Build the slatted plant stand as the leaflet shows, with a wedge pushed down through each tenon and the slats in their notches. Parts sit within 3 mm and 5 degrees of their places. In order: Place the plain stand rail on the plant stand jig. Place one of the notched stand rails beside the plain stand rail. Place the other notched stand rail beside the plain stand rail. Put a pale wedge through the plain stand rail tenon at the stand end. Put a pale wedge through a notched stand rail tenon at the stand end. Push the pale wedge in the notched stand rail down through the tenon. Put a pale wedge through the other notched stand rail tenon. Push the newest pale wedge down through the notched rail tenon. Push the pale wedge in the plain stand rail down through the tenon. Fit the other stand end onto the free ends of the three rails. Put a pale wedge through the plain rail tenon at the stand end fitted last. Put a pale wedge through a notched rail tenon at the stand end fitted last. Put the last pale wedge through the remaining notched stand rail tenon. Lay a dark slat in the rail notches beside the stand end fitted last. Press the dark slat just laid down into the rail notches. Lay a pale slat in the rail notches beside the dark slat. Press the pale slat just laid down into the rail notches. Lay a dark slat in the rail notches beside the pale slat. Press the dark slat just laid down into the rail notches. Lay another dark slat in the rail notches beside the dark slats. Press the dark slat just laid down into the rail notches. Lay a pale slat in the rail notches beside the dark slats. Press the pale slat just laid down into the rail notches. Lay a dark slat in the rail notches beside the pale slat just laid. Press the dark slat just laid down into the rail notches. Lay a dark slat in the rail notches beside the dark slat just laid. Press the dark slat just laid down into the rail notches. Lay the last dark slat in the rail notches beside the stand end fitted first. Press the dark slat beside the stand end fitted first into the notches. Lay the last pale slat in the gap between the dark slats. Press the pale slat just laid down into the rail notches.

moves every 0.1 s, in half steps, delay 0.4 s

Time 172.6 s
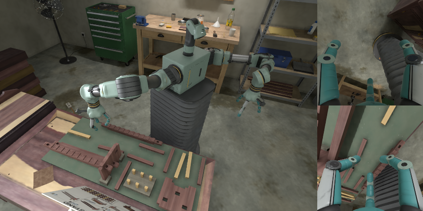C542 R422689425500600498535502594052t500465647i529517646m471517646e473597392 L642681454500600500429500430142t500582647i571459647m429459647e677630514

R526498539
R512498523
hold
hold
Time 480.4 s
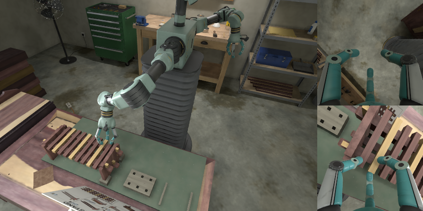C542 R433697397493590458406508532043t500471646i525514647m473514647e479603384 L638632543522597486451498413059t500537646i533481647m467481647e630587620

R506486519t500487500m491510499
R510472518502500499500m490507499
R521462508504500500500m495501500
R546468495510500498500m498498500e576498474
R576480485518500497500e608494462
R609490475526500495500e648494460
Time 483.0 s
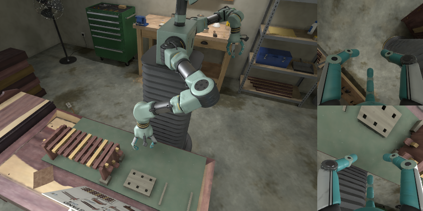C542 R485689388499600500406499535070t500457647i537521647m463522646e546596381 L638632543522597486451498413059t500537646i533481647m467481647e630587621

hold
hold
hold
hold
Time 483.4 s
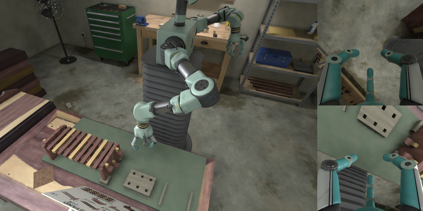C542 R485689388499600500406499535070t500457647i537521647m463522646e546596381 L638632543522597486451498413059t500537646i533481647m467481647e630587621

done
